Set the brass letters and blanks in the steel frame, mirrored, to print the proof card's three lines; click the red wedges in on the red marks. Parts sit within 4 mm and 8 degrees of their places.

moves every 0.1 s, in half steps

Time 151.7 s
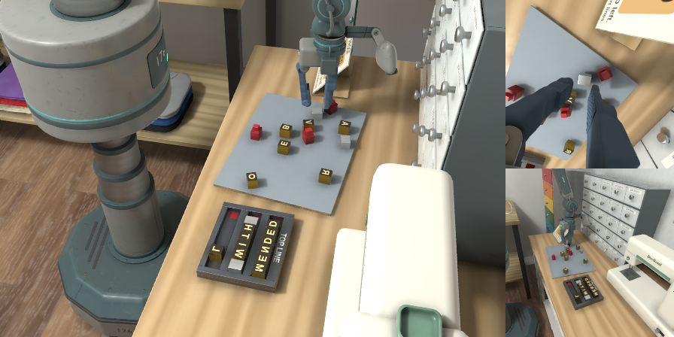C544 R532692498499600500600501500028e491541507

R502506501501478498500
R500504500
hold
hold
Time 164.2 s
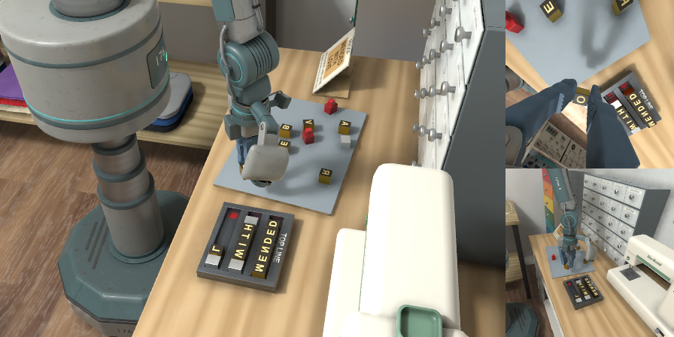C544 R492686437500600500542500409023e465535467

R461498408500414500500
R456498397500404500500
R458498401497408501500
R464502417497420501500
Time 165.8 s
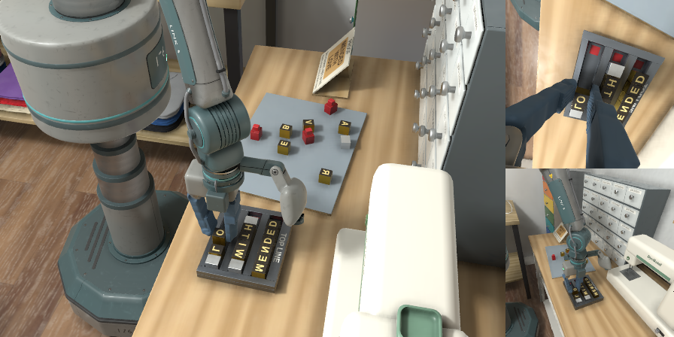C544 R482695409500600500597500475023e456548449

R499502494
R498504496
R497506501
R497508501
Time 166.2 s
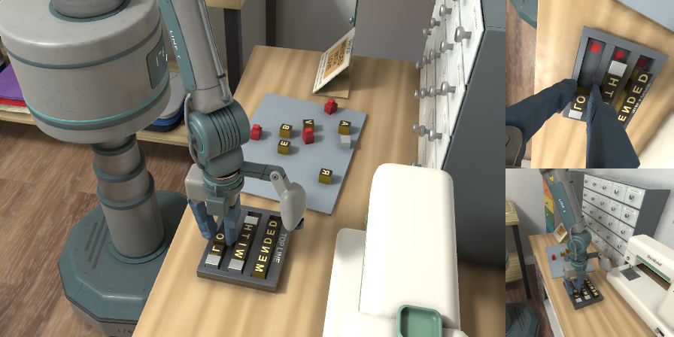C544 R482697408500600500597500475023e456549448

R499508502
R499508502
R499506502
hold
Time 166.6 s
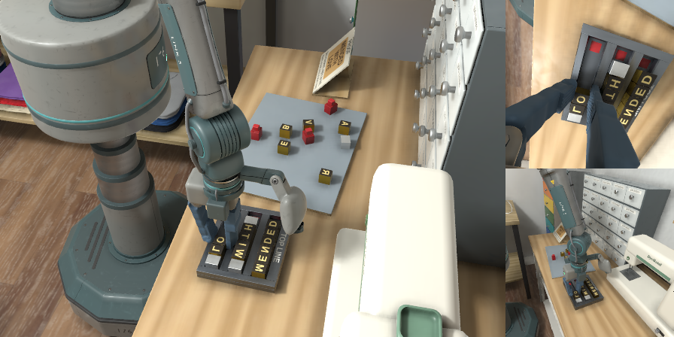C544 R482699408500600500597500475023e456551447

hold
hold
R499500502500500500510
R499500502500500500505
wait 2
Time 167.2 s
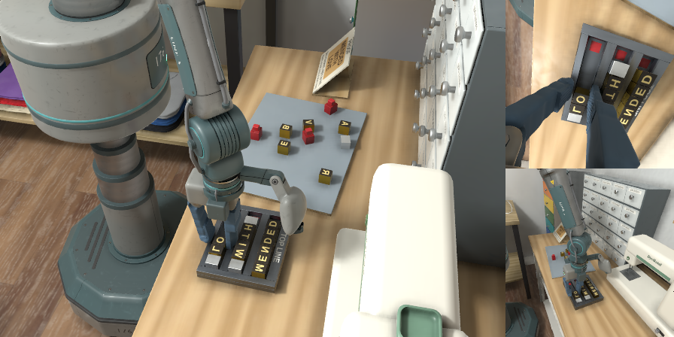C544 R482699408500600500597500475028e456551447

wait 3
R499498502
R499490502
R498480503
R498466503
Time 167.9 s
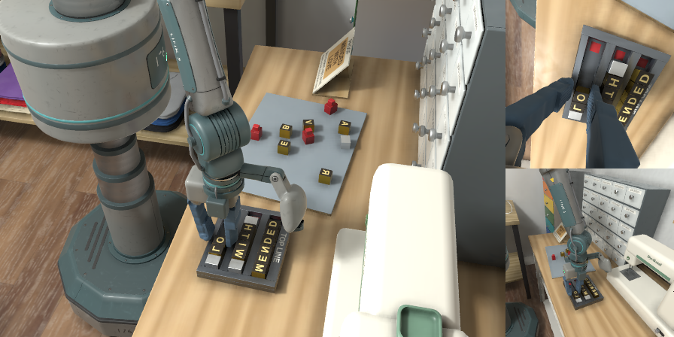C544 R482697408500600500597500475028e456550448

R499456504
R505458513500498500500
R512468528500496500500
R525484551500494500500
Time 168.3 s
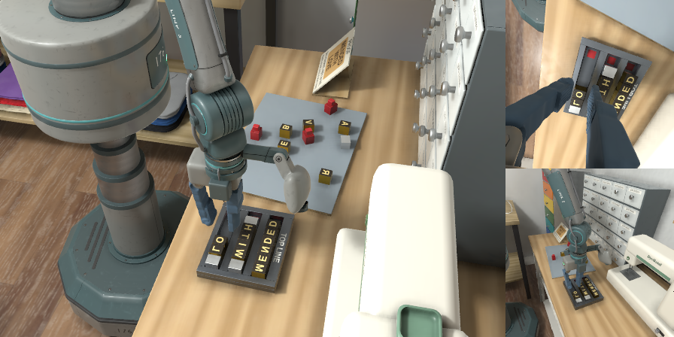C544 R484689412500600500597500477028e456544452

R538492572500494500500
R551498593500492500500
R557496604500488500500
R560498611500488500500
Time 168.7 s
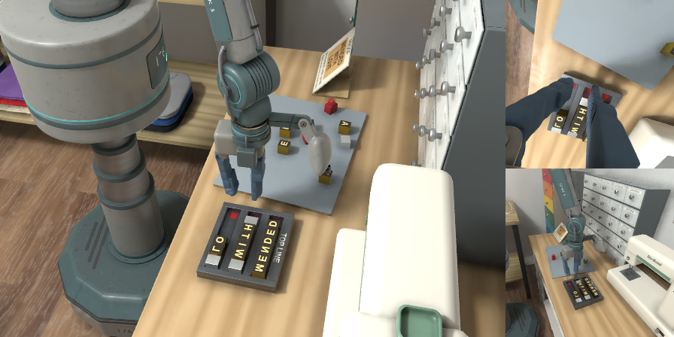C544 R495689431500600499599500484028e464540461

R561498612502488501500
R561498612503488499500
R561496612501488498500
R561496612501488498500
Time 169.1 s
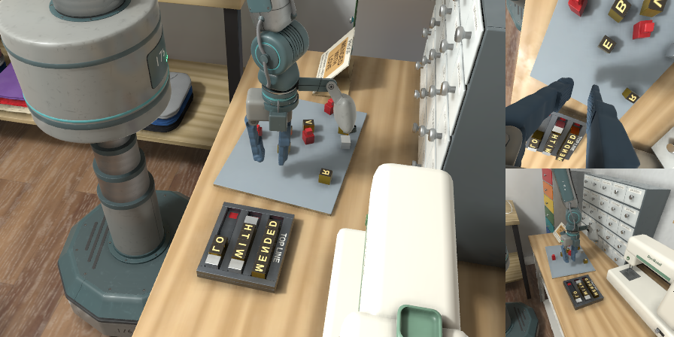C544 R507689455500600499600500493028e474538475

R560498614501488498500
R560500614503490499500
R560500611503490499500
R557504602501490498500
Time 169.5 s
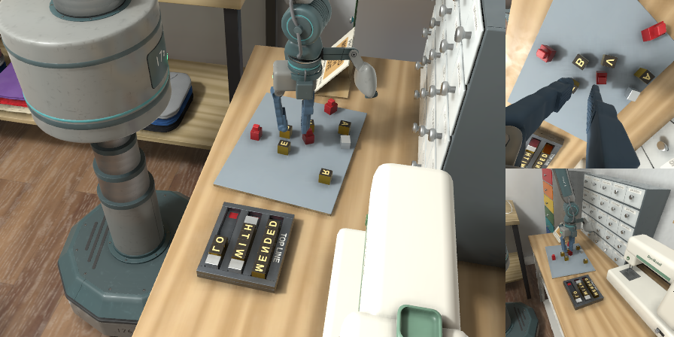C544 R520690478499600499600501500028e483538491

R548508589501490498500
R536510568501492498500
R523510547
R512508525503498499500
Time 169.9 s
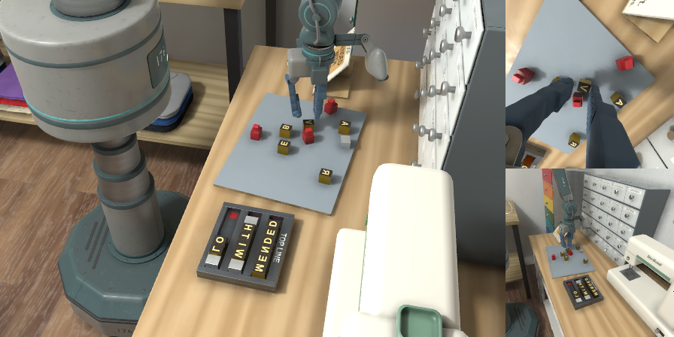C544 R526692490500600499600500505028e489540501

R503504509
hold
hold
hold
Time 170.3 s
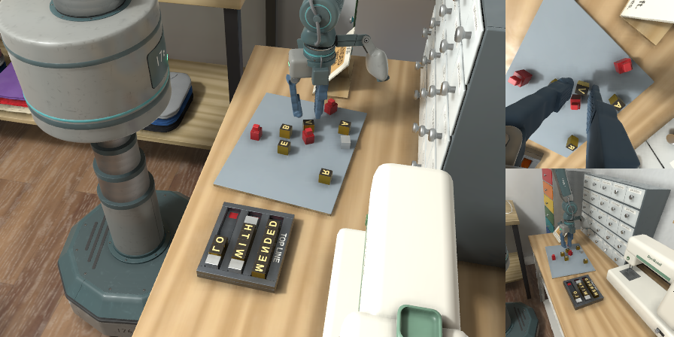C544 R527693491500600500600500506028e489541501

hold
R498512503
R498526506498498499500
R498530506
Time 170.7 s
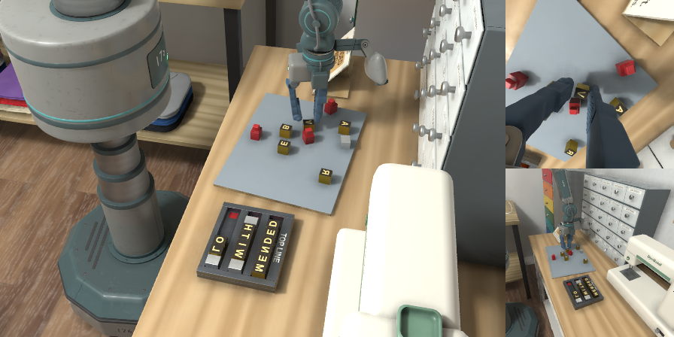C544 R527696492500600500600500506028e491543501

R499524504
R497516501
R496508499
hold
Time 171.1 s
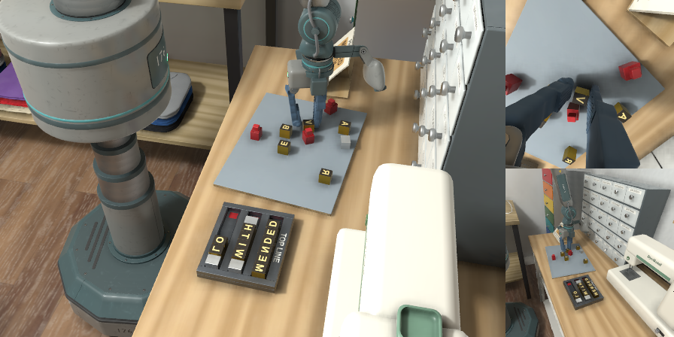C544 R526700492500600500600500506028e493546501

hold
R499498502
hold
R499498502500500500472
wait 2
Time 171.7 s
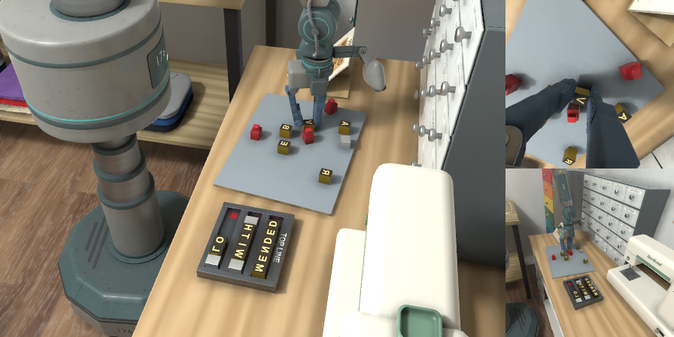C544 R526700492500600500600500506023e493547501

hold
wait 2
R499486502
R497472501
R497454501
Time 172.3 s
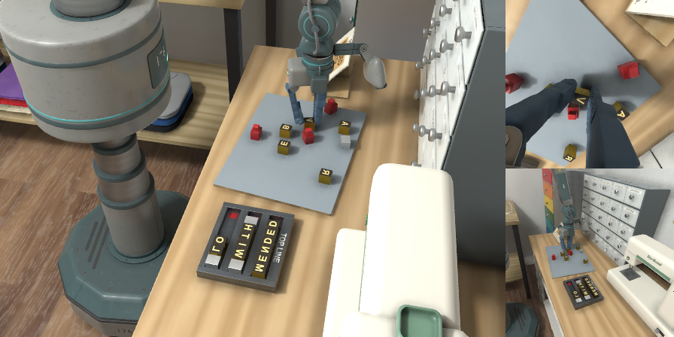C544 R526698492500600500600500506023e492545501

R497442498
R491444489500502500500
R483458472500504500500
R467478446502506501500
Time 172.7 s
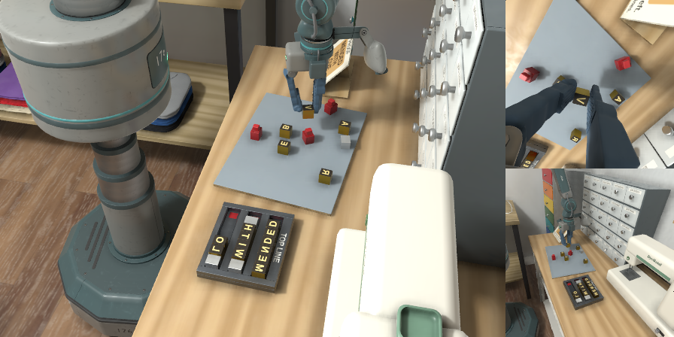C544 R525687489500600500600500505023e486536500

R453490420500510500500
R439496398500512500500
R431498385499514502500
R428498378499514502500
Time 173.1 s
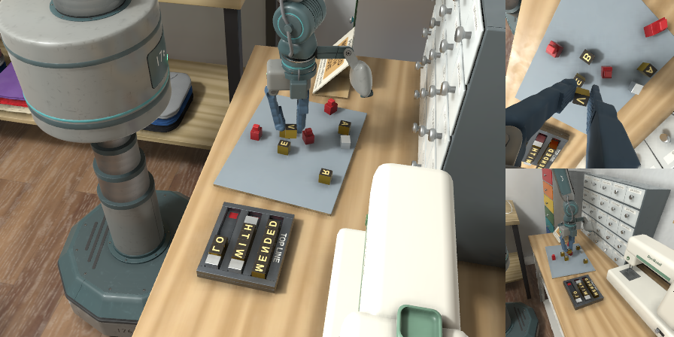C544 R514686469500600501600500497023e479535486

R427498377497514501500
R427498377497514501500
R427498377499514502500
R427496377499514502500
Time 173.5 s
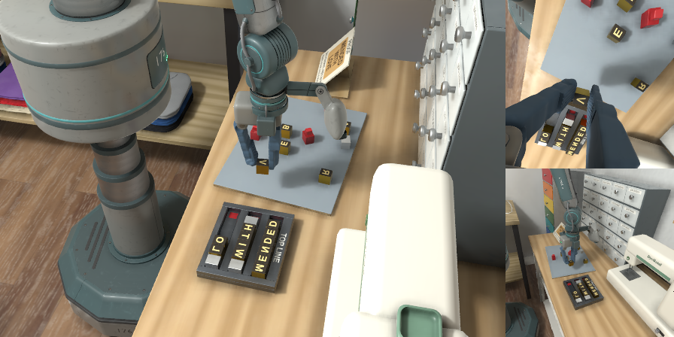C544 R499687443501600501599500487023e468536469

R430496379497514501500
R436500391497512501500
R446504409499510502500
R460512434497508501500
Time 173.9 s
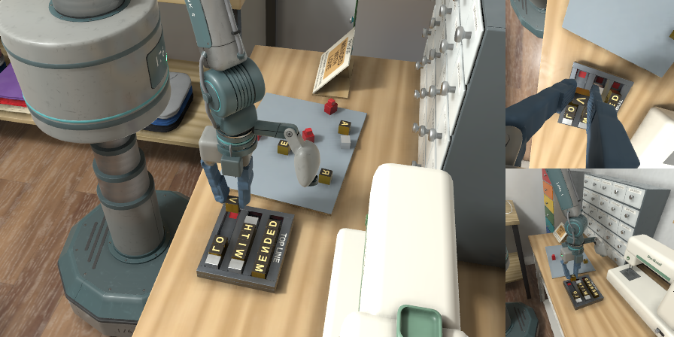C544 R487687420501600501598500478023e458540456

R475520459497506501500
R488528482
R496528495
R499522502
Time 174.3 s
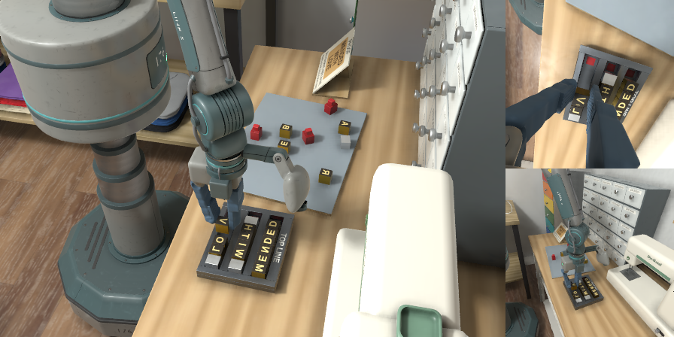C544 R483693414500600501597500475023e457545452

R499512502
hold
hold
R499496502
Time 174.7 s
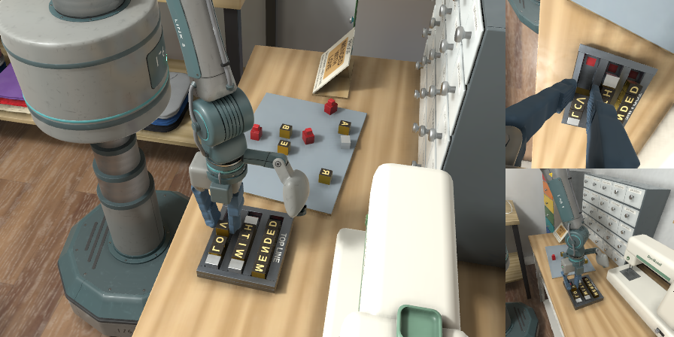C544 R483695414500600500597500475023e457547451

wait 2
R498500499
R498502496
R497504498
R497506501
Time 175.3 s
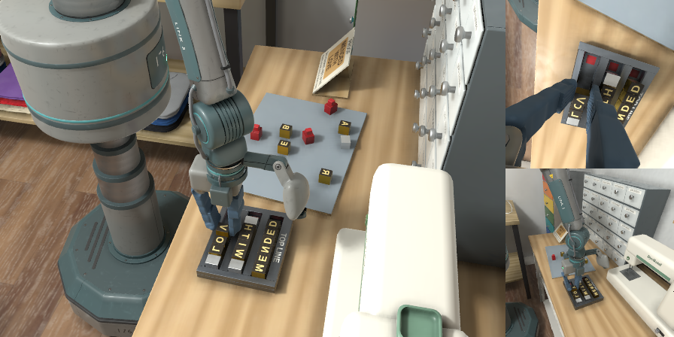C544 R483696413500600501597500476023e457548450

R499508502
R499508502
R499508502
R499508502
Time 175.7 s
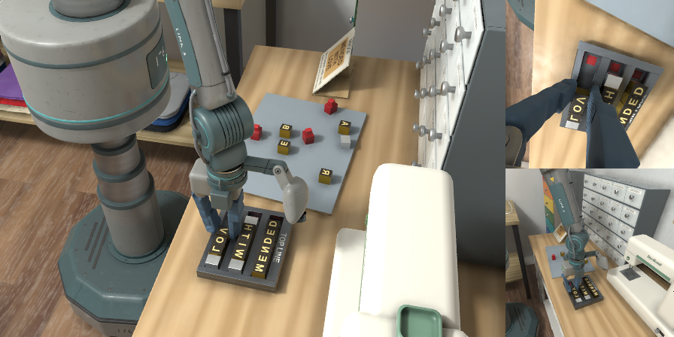C544 R483698413500600500597500476023e458550449

hold
hold
R499500502499500502510
R499498502499500502505
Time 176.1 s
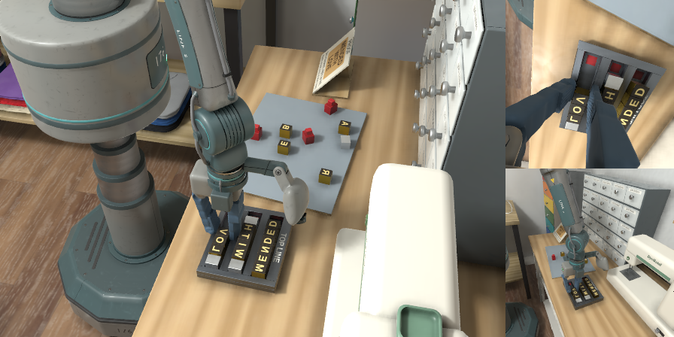C544 R483699413500600500597500476031e458550449

hold
hold
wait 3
R499490502
R499480502
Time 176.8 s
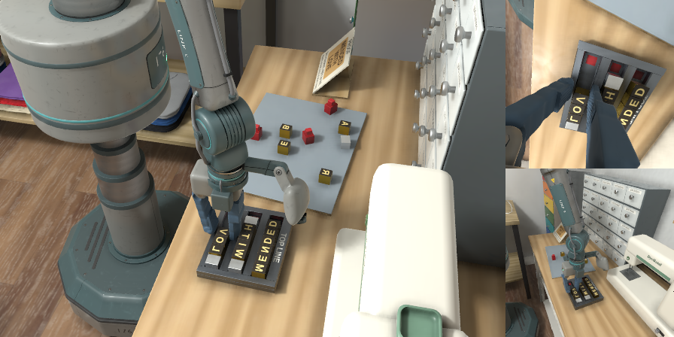C544 R483698413500600500597500476028e458550450

R498466503
R498458506
R505460513
R512470528
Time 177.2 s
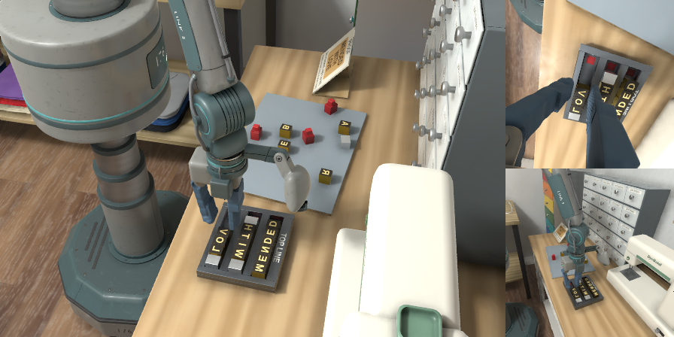C544 R484691414500600500597500476028e457544453

R524482550500502500500
R535492570500504500500
R546496589501504498500
R551498603501504498500
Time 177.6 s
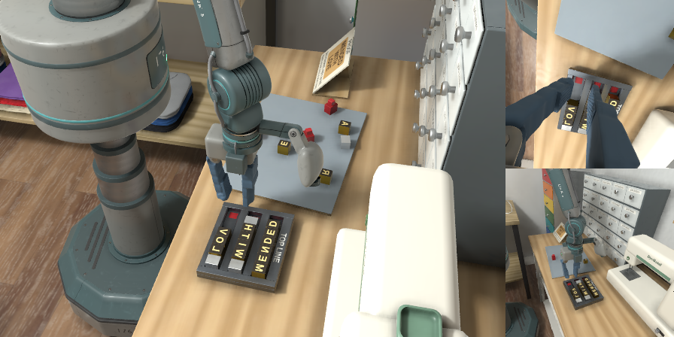C544 R491689427500600500596500473028e462540460

R554498609500506500500
R555498610500506500500
R558498610501504498500
R555500608503504499500
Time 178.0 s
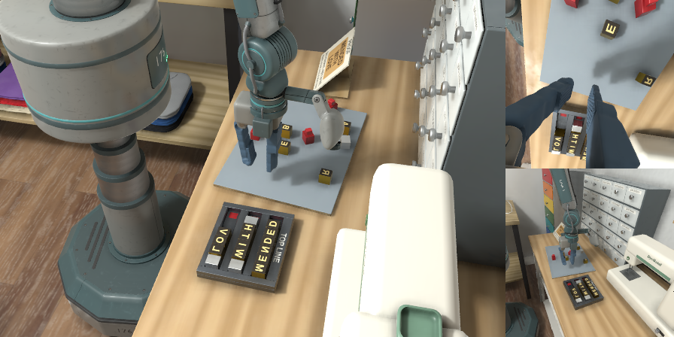C544 R502689450500600499595500470028e473537473

R550504600503506499500
R543508590
R531510567501502498500
R522510546501502498500
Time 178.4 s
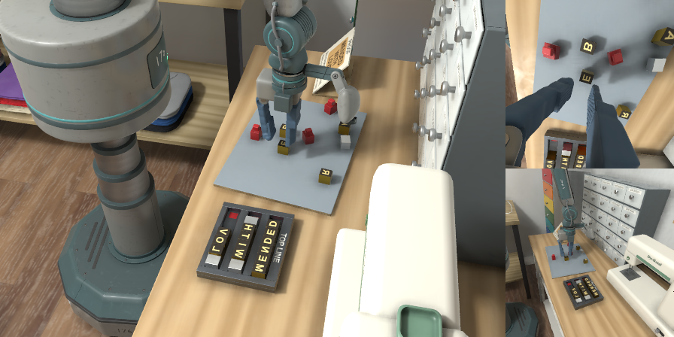C544 R511691468499600500594500467028e481538485

R511508522
R504504508
hold
R499498502
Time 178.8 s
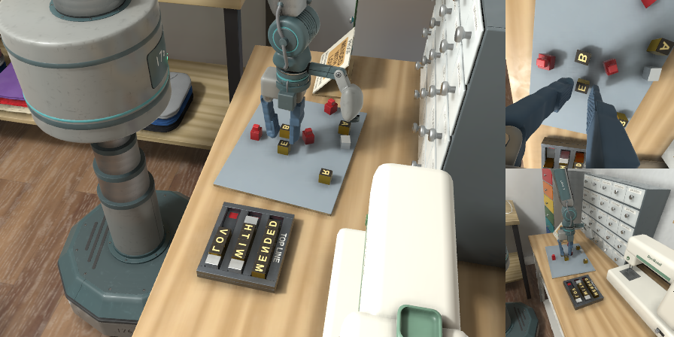C544 R513693471500600500594500466028e482539486

hold
hold
R500502507
R503506514
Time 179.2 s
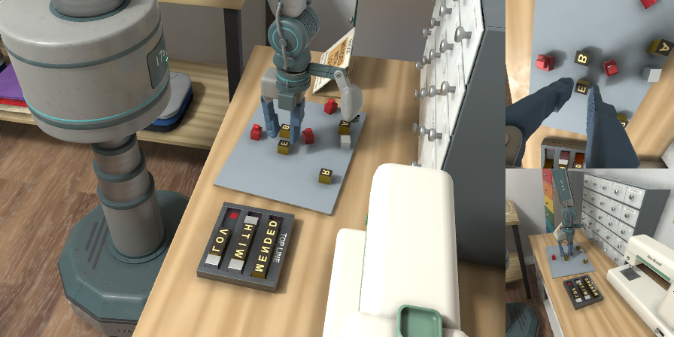C544 R513693472500600500594500466028e483539486

R501514513
R500518507
R498522503
R499520502
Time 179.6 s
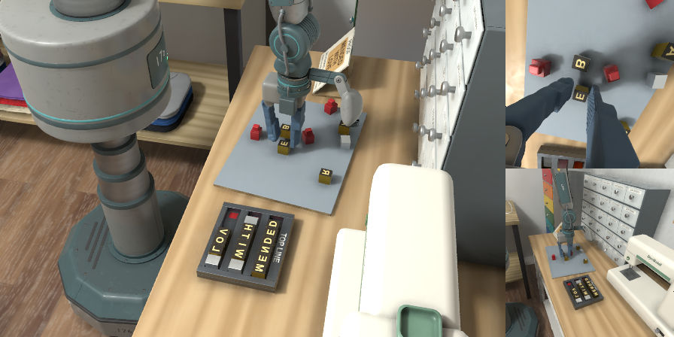C544 R513698473500600500594500466028e485543486

R496516502
R496508502
R496502502
hold
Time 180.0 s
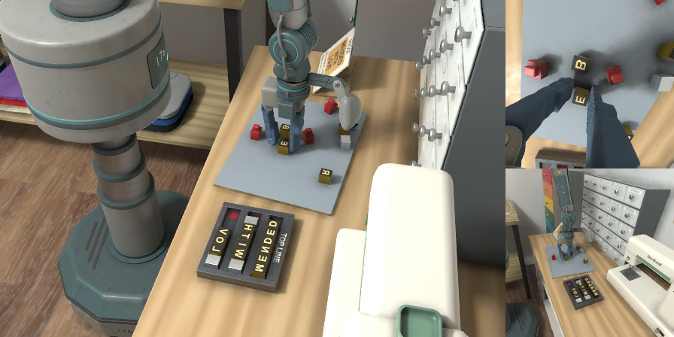C544 R513700473500600500594500466028e486545486

hold
hold
R499496502500498500472
hold
hold
